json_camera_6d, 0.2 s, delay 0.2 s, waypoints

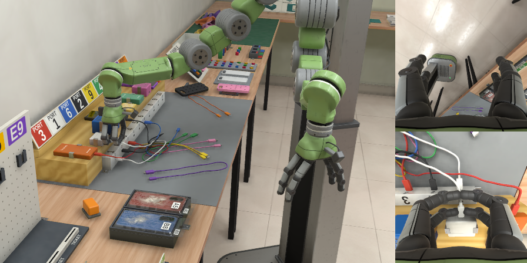R -295 43 1864, -3 91 41, -21 39 -90, 0, tips 18 -6 130, 18 5 130, -18 11 130, -18 -12 130. L 278 139 1278, -3 91 41, -93 13 -36, 126, tips 18 74 147, 18 -74 147, -18 -74 147, -18 74 147. Base. Camera 893, 3 -91 -41
{"right": {"position": [-0.295, 0.043, 1.864], "rotation": [0.977, 0.108, -0.181, -0.210, 0.393, -0.895], "gripper": 0.000, "thumb": [0.018, -0.006, 0.130], "index": [0.018, 0.005, 0.130], "middle": [-0.018, 0.011, 0.130], "ring": [-0.018, -0.012, 0.130]}, "left": {"position": [0.278, 0.139, 1.278], "rotation": [0.378, 0.387, -0.841, -0.926, 0.131, -0.355], "gripper": 0.126, "thumb": [0.018, 0.074, 0.147], "index": [0.018, -0.074, 0.147], "middle": [-0.018, -0.074, 0.147], "ring": [-0.018, 0.074, 0.147]}, "base": [0.000, 0.000, 0.000]}

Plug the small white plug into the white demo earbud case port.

{"right": {"position": [-0.300, 0.041, 1.865], "rotation": [0.978, 0.111, -0.179, -0.209, 0.392, -0.896], "gripper": 0.026, "thumb": [0.019, -0.020, 0.131], "index": [0.018, 0.020, 0.131], "middle": [-0.018, 0.021, 0.130], "ring": [-0.018, -0.021, 0.131]}, "left": {"position": [0.277, 0.138, 1.278], "rotation": [0.376, 0.385, -0.843, -0.926, 0.133, -0.353], "gripper": 0.126, "thumb": [0.018, 0.074, 0.147], "index": [0.018, -0.074, 0.147], "middle": [-0.018, -0.074, 0.147], "ring": [-0.018, 0.074, 0.147]}, "base": [0.000, 0.000, 0.000]}
